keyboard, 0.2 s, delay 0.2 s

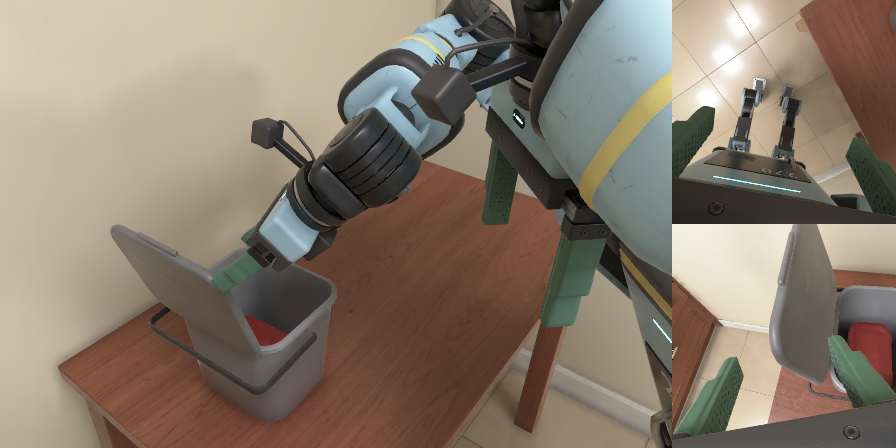R -106 397 529, -68 71 19, 27 -1 96, 72. L 140 254 345, 0 100 0, -11 0 99, 110. Camera 1538, 0 55 83, 100 -1 0

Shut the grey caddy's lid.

R> a1 f14 w18 k2 q3 j1 x24
